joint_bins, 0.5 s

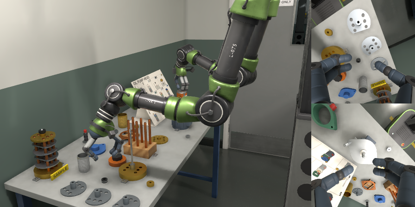R joints 22 8 101 -15 -72 -158, 529 -433 225, 0 0 -100, -71 70 0, 39, tips 0 -29 129, 12 28 131, -12 28 131. L joints 1 8 90 -34 -76 -122, 551 289 155, -1 0 -100, 54 84 0, 48, tips 0 34 132, 12 -32 133, -12 -32 133. Torso joints 816. Base. Camera -22 1030 646, 42 -86 -30, -90 -43 -3

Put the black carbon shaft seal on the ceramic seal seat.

128 128 131 128 126 128 79 128 128 128 128 128 128 128 128 128 124 131 109 140 161 103 53 128 123 126 128 131 127 128 131 127 128 128 128 128
